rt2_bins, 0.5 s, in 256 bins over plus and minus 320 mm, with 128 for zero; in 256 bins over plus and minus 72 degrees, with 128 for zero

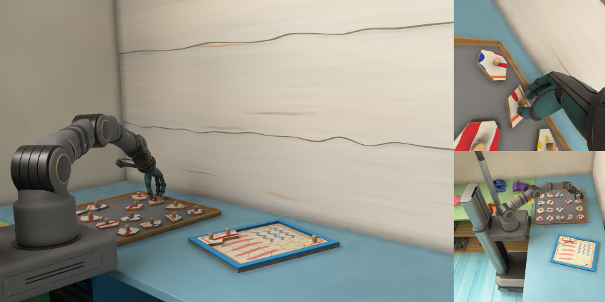R 616 366 798, 1 0 -100, 95 30 1, 26, tips 13 20 104, 18 58 105, 3 59 105. Base. Camera -424 -1091 1228, 68 71 -16, 72 -69 -3

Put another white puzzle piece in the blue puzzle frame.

0 128 128 127 128 128 128 207 128 131 128 128 126 128 128 126 128 128 128 128
